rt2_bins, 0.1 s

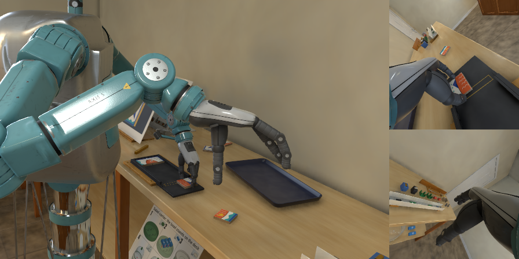R 411 -479 333, 36 -22 -91, 89 -21 40, 96, tips 15 -12 123, 21 106 124, 4 106 125. L 372 122 25, -1 0 -100, -49 87 0, 33, tips 16 -14 124, 15 -78 125, 7 -45 63. Base. Camera 245 -1034 572, 11 95 -29, 99 -10 7

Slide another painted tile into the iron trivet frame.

0 128 128 128 128 128 128 0 128 128 128 128 128 128 128 128 128 128 128 128 128 128 128 206 128 134 129 127 122 129 128 128 128 128 128 128
